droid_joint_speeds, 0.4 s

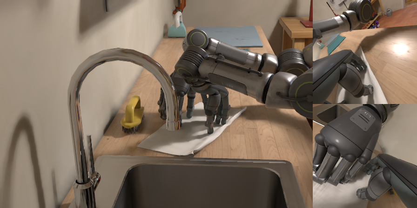R joints 46 17 68 50 -90 -52, 764 -208 18, 1 1 -100, 42 91 1, 60, tips 17 17 148, 25 95 149, 5 95 149, -15 95 145, -33 97 130. L joints 63 -14 42 39 -96 -81, 660 -161 19, 0 -1 -100, 42 91 -1, 60, tips 18 -17 148, 25 -94 149, 5 -95 149, -15 -95 145, -33 -98 130. Torso joints 789. Camera 653 1013 527, 15 -92 -35, -99 -14 -4

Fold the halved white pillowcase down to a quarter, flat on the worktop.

[0.00, 0.00, -0.02, 0.00, 0.01, -0.01, 0.69, 0.003, 0.051, -0.008, -0.003, -0.027, -0.001, 0.000, -0.014, -0.003, 0.000, -0.017, 0.000, 0.001, -0.015, 0.001, 0.01, 0.00, -0.03, 0.00, 0.01, -0.01, 0.69, 0.003, -0.049, -0.006, 0.001, 0.027, -0.003, 0.000, 0.014, -0.003, 0.000, 0.018, 0.000, 0.000, 0.017, -0.001, 0.000]
